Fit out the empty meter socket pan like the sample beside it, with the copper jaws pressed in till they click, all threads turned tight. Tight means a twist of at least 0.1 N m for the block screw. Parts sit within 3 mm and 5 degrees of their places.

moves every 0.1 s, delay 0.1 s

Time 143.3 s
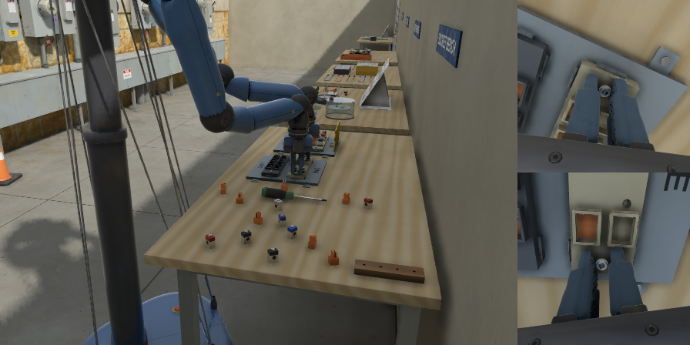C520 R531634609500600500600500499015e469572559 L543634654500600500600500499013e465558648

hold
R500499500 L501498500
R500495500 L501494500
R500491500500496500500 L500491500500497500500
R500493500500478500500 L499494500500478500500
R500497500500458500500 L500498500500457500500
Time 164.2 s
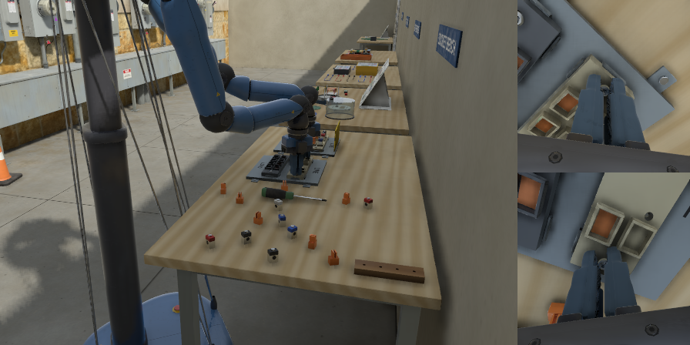C520 R531635609499600500595501532010e469572559 L543634654500600500595500532009e466558648

R500500500500536499500 L501501500500537499500
R500500500500541499500 L501501500500543500500
R500500500501541500500 L500501500500544500500
R500500500501542500500 L500501500500544499500
R499500500500539500500 L500501500500541499500
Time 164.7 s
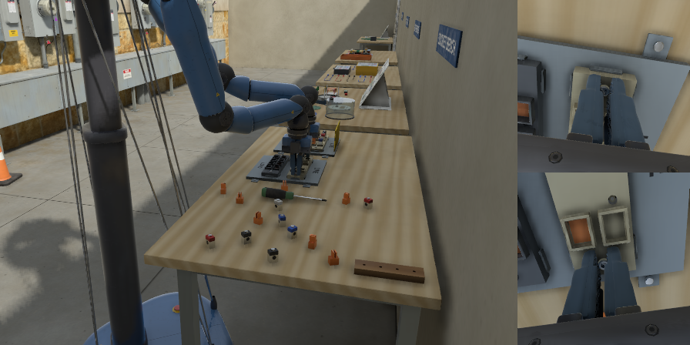C520 R531635609500600501595500468010e469572559 L543634654500600500593500464009e466558648

R499500500500524500500 L500501500500525500500
L500501500500509500500
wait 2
R499500500500500500510 L500501500500499500510
R499500500500500500504 L500501500500499500505
hold
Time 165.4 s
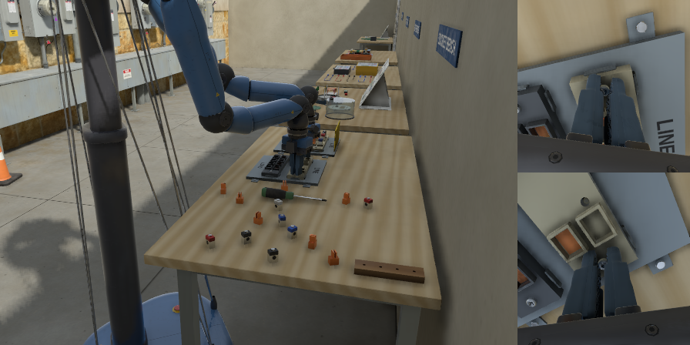C520 R531635609501600501581500441010e468572558 L544634654500600500578500437009e466558648

hold
R500499500 L499500500
R500494500 L500495500
R500490500500496500500 L500491499500498500500
R500493499500478500500 L500493499500486500500
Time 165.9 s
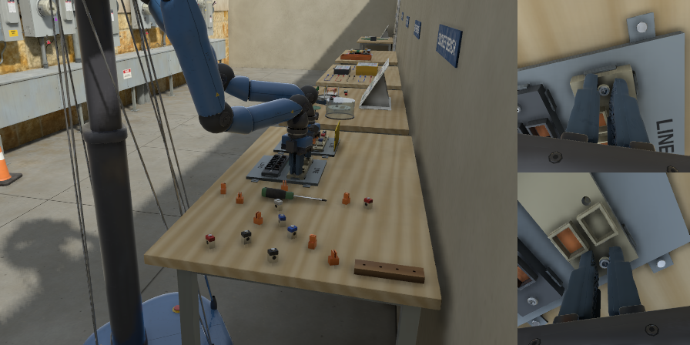C520 R531633609501600501581500441014e468572558 L544633654500600500578500437014e465558648

R500497500500459500500 L500497500500473500500
R500499500499451500500 L500500500500468500500
R500500500499449500500 L500500500500467500500
R500500500500449500500 L500500500500467500500
R500500500500449500500 L500500500500467500500
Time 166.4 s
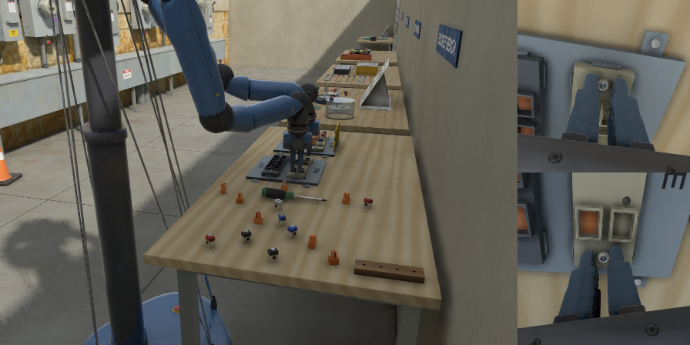C520 R531632609500600500600500508014e468572559 L544632654500600500598500479014e465559648

R500500500500449500500 L499499500500467500500
R499499500500449500500 L499499500500467500500
R499499500500449500500 L500500500500467500500
R500500500500449500500 L500500500500468500500
R500500500500449500500 L500500500500468500500
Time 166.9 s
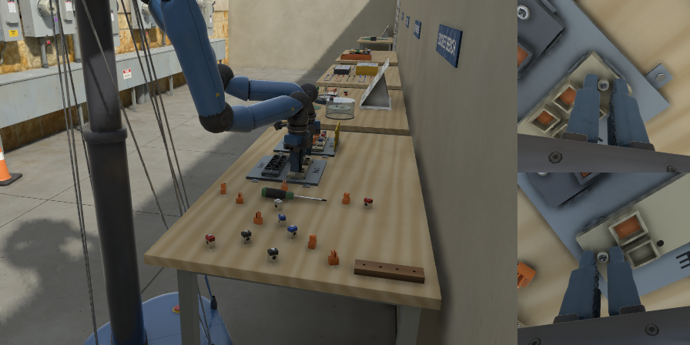C520 R531632609500600500549500587014e468572559 L544632654500600500591500541014e465559648

R500500500500449500500 L500500500500467500500
R500500500500449500500 L500499500500467500500
R500500499499449500500 L499499500500467500500
R500499499499450500500 L499500500500467500500
R500499500500449500500 L500500500500467500500
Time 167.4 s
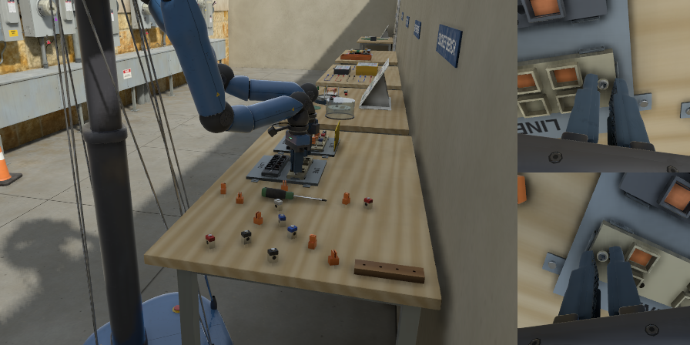C520 R531632608500600500456500590014e469572559 L544632654500600500550500586014e465559648

R500500500500449500500 L500500500500467500500
R500500500500449500500 L500500500500467500500
R499500500500449500500 L500500500500467500500
R500499500500449500500 L500499500500467500500
R500499500500449500500 L499499500500467500500
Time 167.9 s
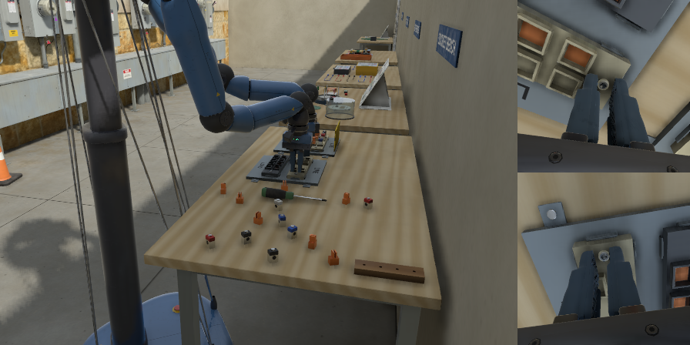C520 R531632608500600500401500515014e469572559 L544632654500600500489500599014e465558648

R500500500500449500500 L500500500500467500500
R499500500500449500500 L500500500500467500500
R500500500500449500500 L500499500500467500500
R500500500500449500500 L499500500500468500500
R500501500500453500500 L500501500500470500500
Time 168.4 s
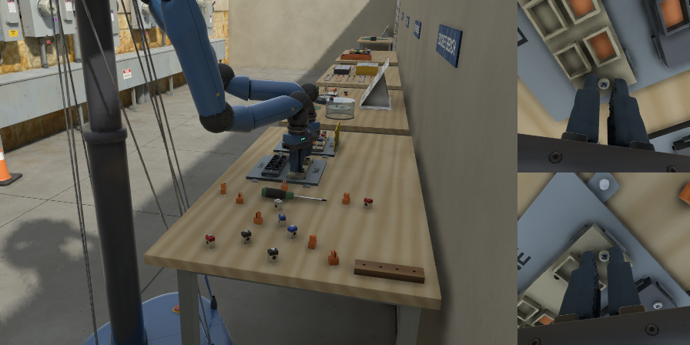C520 R531632608500600500425500434014e469572559 L544632654500600500437499578014e465558648

R500506500500471500500 L500506499500481500500
R500510500 L500510499
R500508500 L500508500
R500502500500500500500
R500501500 L500502500500500500500
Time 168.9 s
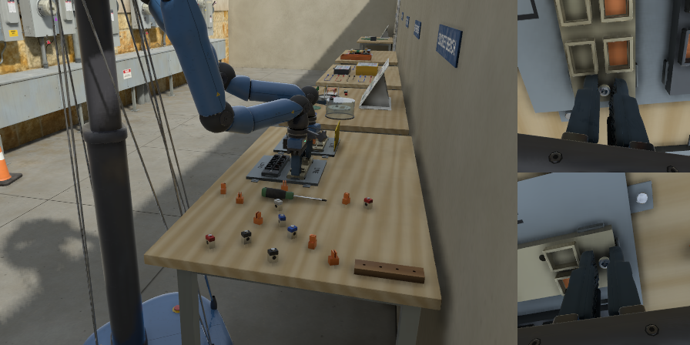C520 R531635608500600500471500404014e469572559 L544634654499600500414499551014e466557648

R500501500500500500487 L500502500500500500486
hold
hold
hold
hold
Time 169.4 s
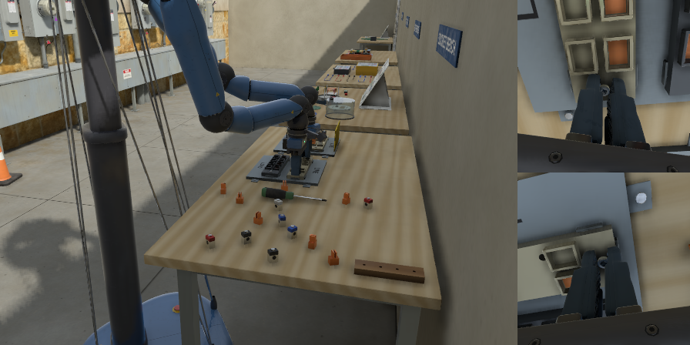C520 R531635608500600500471500404010e469572559 L543634654500600500414500551010e466558648

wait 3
R501501501500522500500 L500502500500520500500
R501501501500543500500 L500502500500539500500
R501501501500551500500 L500502500500545500500
R501501501500552500500 L500502500500546500500
R501501501500554500500 L500502500500547500500
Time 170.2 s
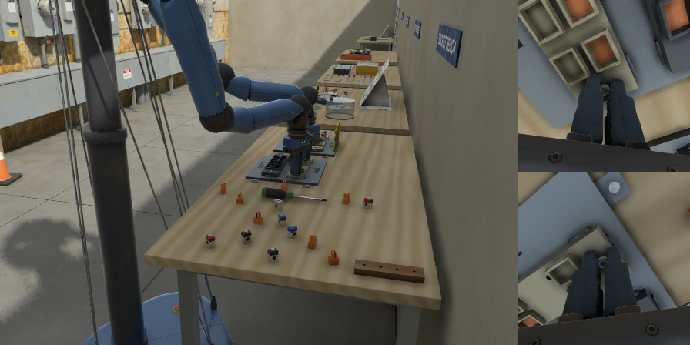C520 R531635608500600500430500429009e469572559 L543634654500600500445500583009e466558648

R500501501500552500500 L500502500500547500500
R500501501500551500500 L500502500500546500500
R500501501500551500500 L500502500500546500500
R500501501500551500500 L501502500500547500500
R500501501500551500500 L501502500500547500500
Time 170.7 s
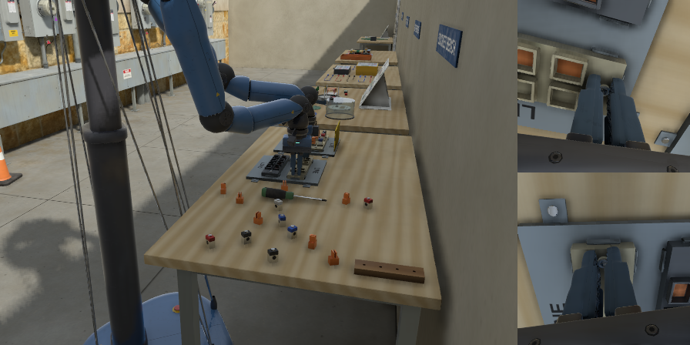C520 R531635608500600500402500520010e469572559 L543634654500600500528500596009e466558648

R500501501500551500500 L501502500500547500500
R500501501500551500500 L501502500500547500500
R500501501500551500500 L500502500500546500500
R500501501500551500500 L500502500500546500500
R500501501500552500500 L500502500500547500500
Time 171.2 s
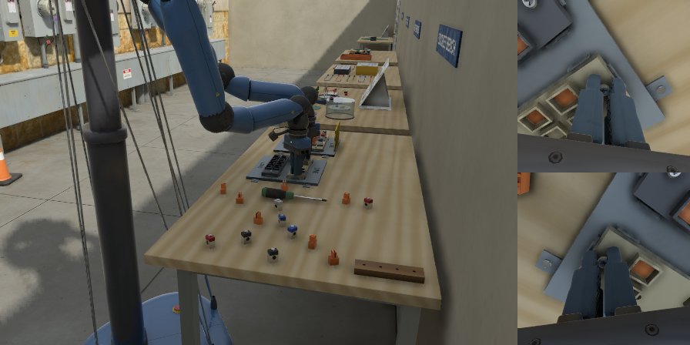C520 R531635608500600500461500592010e469572559 L543634654500600500591500541009e466558648

R500501501500552500500 L500502500500547500500
R500501501500551500500 L501502500500547500500
R500501501500551500500 L501502500500547500500
R500501501500551500500 L501502500500547499500
R501501501500552500500 L501502501500547499500
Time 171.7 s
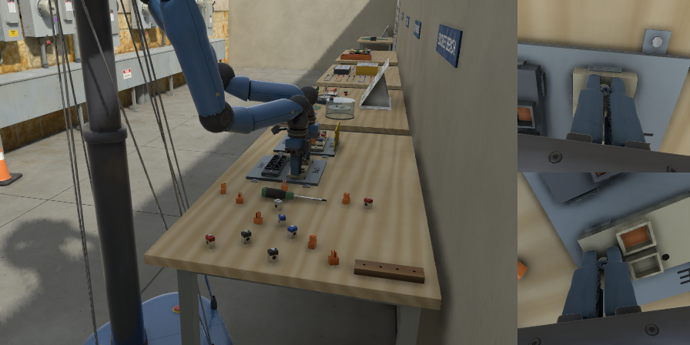C520 R531635608500600500545500589010e469572559 L543634654500600500594500465010e466558648

R501501500500552500500 L501502501500547500500
R501501500500550500500 L501502501500543500500
R501501500500531500500 L500502500500527499500
L500502500500510500500
hold
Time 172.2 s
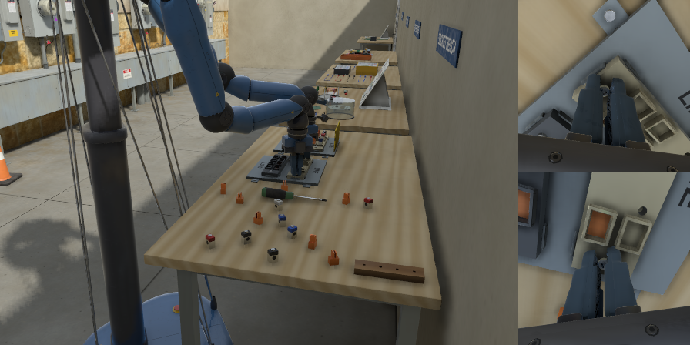C520 R531635609500600500599500517010e469572559 L544634654500600500538500407009e466558648

hold
R500501500500513500500 L500502500500500500510
R500501500500525500500 L500501500500500500504
R500501500500529500500 L500496500
R500501500500529500500 L500491500500497500500
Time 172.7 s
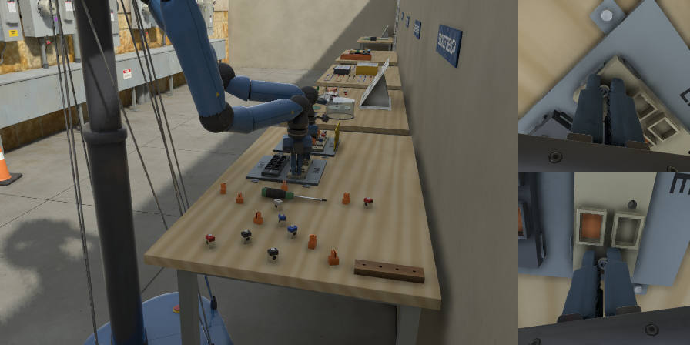C520 R531635609500600500600500497010e469572559 L544634654500600500536500407009e466558648

R500501500500530500500 L500490500500483500500
R500501499500528500500 L499495499500467500500
R500501499500517500500 L500499499500460500500
R500501500500506500500 L501500500500459500500
L500500501500459500500
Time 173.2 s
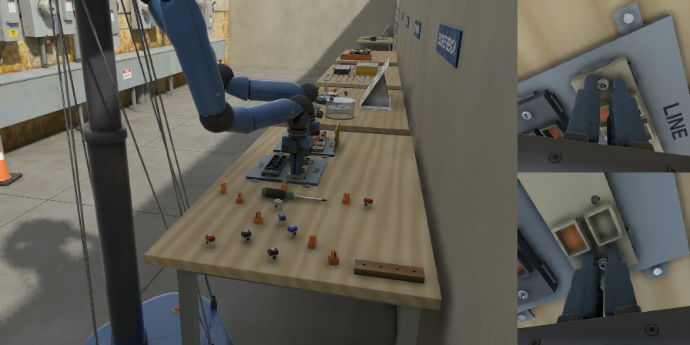C520 R531635609500600500588500453010e469572559 L544632654500600500565500424013e465558648

L500500500500459500500
L500500500500458500500
L500501500500461500500
L500506500500476500500
L500511500
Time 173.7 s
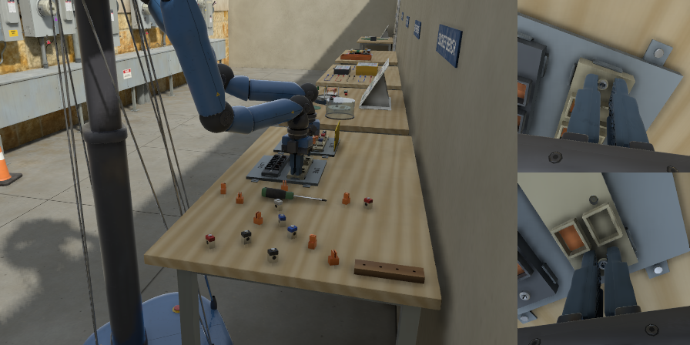C520 R531635609500600500587500451010e469572559 L544632654501600500600499498013e465558648

L500508500
hold
L500502500500500500486
hold
hold
hold
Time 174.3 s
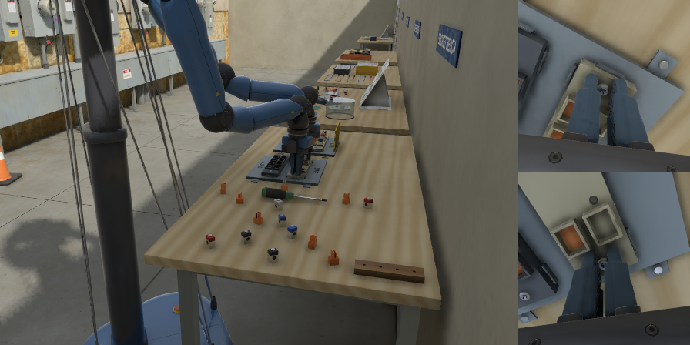C520 R531635609500600500587500451010e469572559 L544634654500600500600500506013e466558648

hold
hold
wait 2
R499501500500503500500 L501502500500518500500
R499501500500507500500 L501502500500536500500
R500501500500508500500 L501502500500542499500
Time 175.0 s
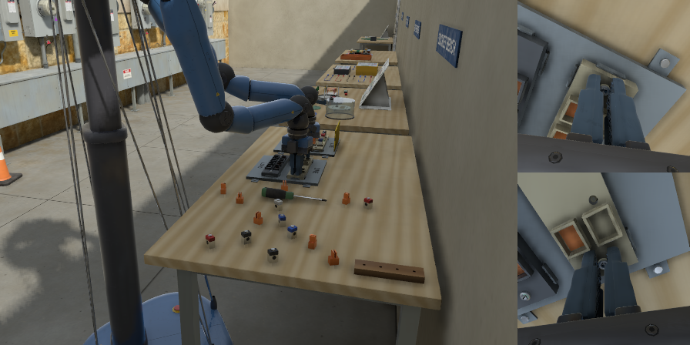C520 R531635609500600500586500449010e469572559 L543634654500600500600500496009e466558648

R500501500500508500500 L501502500500540499500
L501502500500526500500
R500501500500502500500
hold
hold
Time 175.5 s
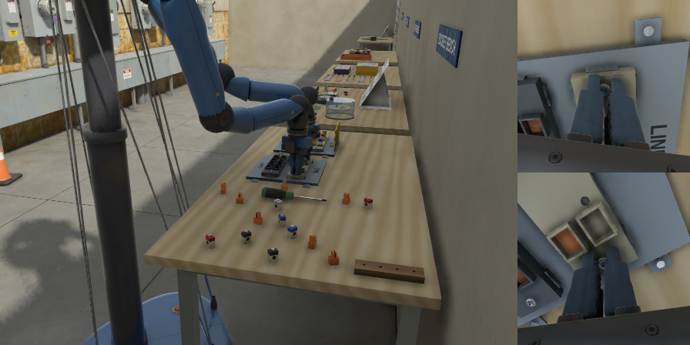C520 R531635608500600500581500441010e469572559 L543634654500600500584500446009e466558648

R500501500500500500510 L501502500500501499510
R500501500500500500505 L501502500500501499505
hold
hold
hold
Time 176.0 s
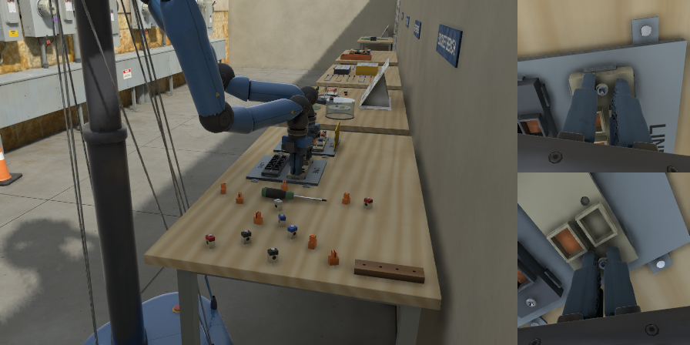C520 R531635608501600500581500441015e469572559 L544634654501600500584500446019e466558648

R500501500
R500496500 L501495501500500500500
R500486500 L500482501
R499481496500492500518 L495471507500495500500
R495484490500479500500 L485466517500488500500
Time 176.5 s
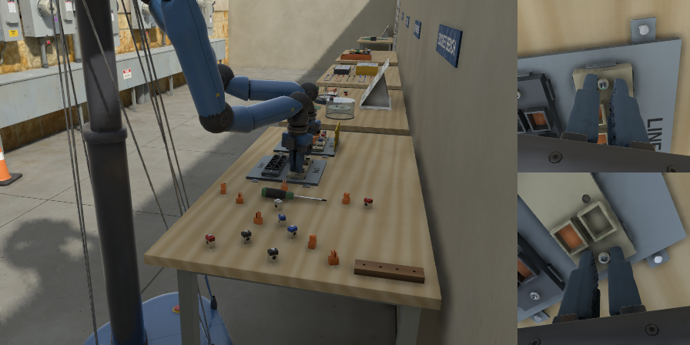C520 R531631608500600500581500442014e468572558 L543629654500600500585500447014e465559648

R491489483500469500500 L476470528500482500500
R489492478500462500500 L470479535500478500500
R489496475500458500500 L468487539500475500500
R489499473500457500500 L467493541500474500500
R489501474500457500500 L467497541500475501500
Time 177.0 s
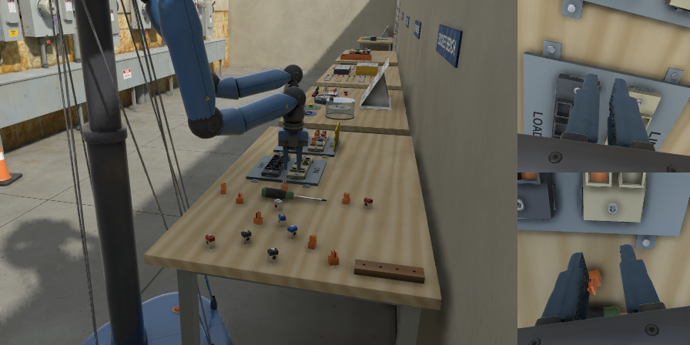C520 R526626597500600501600500505033e462575552 L529617672501600500599499483014e453566652

R489501474499457500500 L467499541500475501500
R489502476499457500500 L467500541500475500500
R491503480500457500500 L466501541500476500500
R493504485500462500500 L467501540501476501500
R496505490499472500500 L468502539501475501500
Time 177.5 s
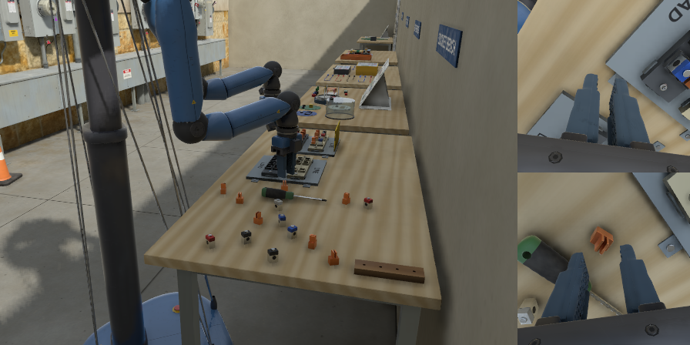C520 R520627584500600501566499575033e452576545 L511617694501600500595499530014e441570658

R498505495499484500500 L473504534500479500500
R499503498500494500500 L480506525500485500500
L488505515501491501500
R500499500500500500500 L495503506501496501500
hold
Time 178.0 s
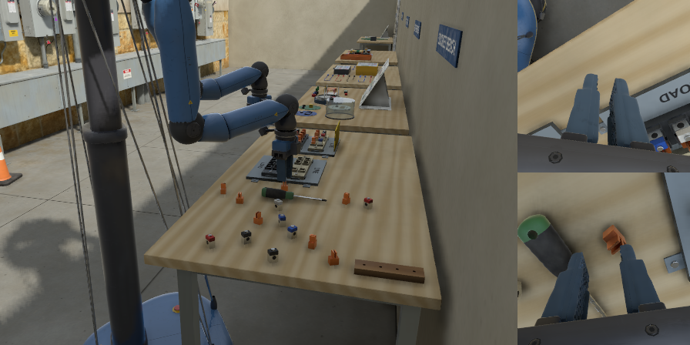C520 R519629583500600500549500587032e450576543 L500619708500600500582500557014e436571661

hold
hold
R500500499500489500500
R501499498500477500500
R501499498500467500500
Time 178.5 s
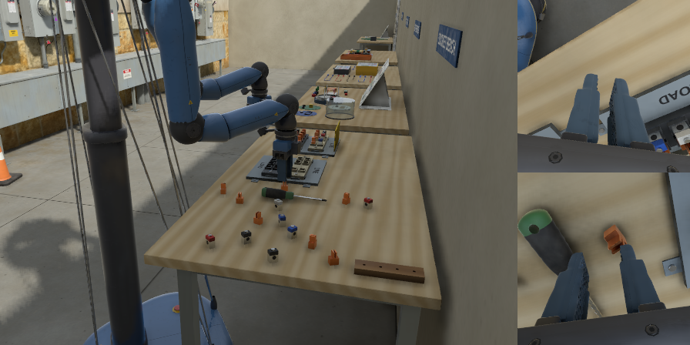C520 R520629582500600500538500593032e450576543 L500619708500600501582500557014e436571661

R500499497500460500500
R500500497499457500500
R500500497499456500500
R500500497500455500500
R500500497500455500500
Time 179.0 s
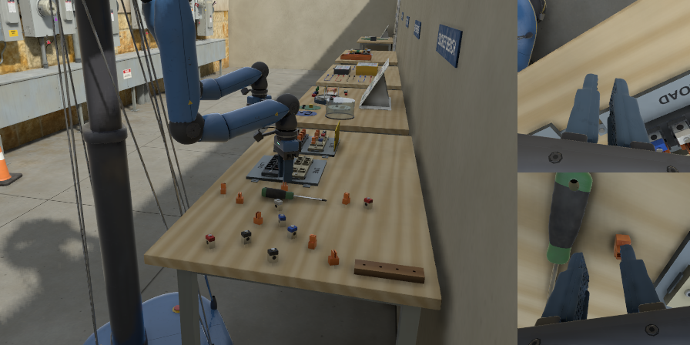C520 R520629581500600500462500593033e450576543 L500619708500600501582500557014e436571661

R501500497500456500500
R501500497500457500500
R500500498500466500500
R500500499500477500500
R500500499500488500500
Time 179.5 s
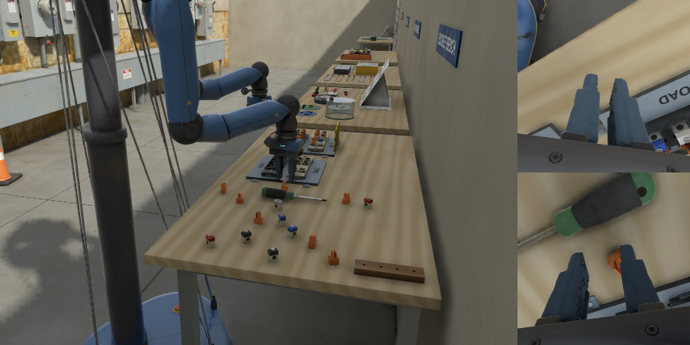C520 R520629579500600500412500547032e449576543 L500619708500600501582500557014e436571661

hold
hold
R499499504500494500500
R499498509500487500500
R500498512500479500500
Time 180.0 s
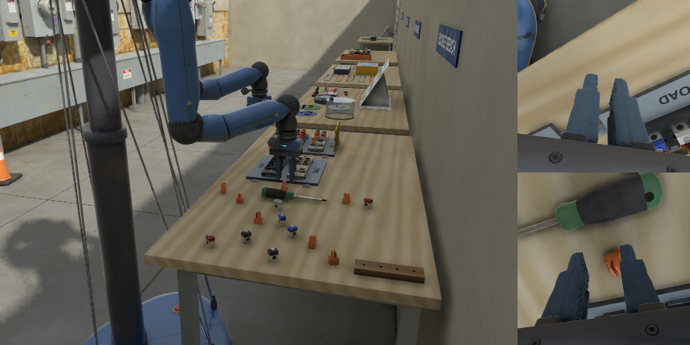C520 R520629580500600500406500533032e449576543 L500619708500600501582500557014e436571661

R499499513500473500500
R499501511500477500500
R499502508500485500500
R500501504501493500500
hold
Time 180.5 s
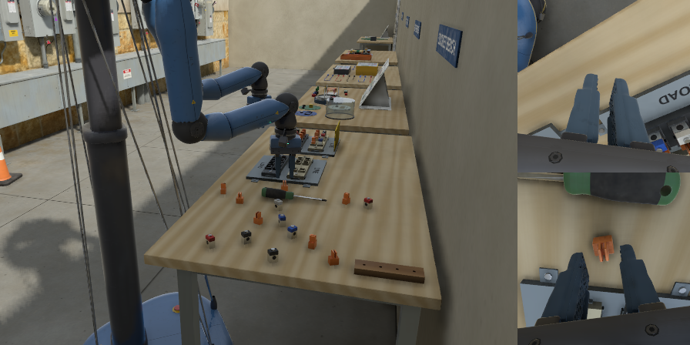C520 R520629586500600500400500494032e452576544 L500619708500600501582500557014e436571661

R500500500500500500500
hold
R500501500
R500509499500503500500
R500517499500505500500
R499517500
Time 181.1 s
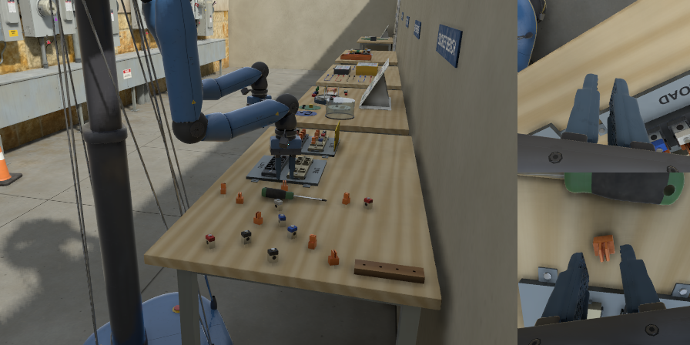C520 R520631586500600500400500495032e452576544 L500619708500600501582500557014e436571661

R499511500
R500505500
hold
hold
R500500500500500499468
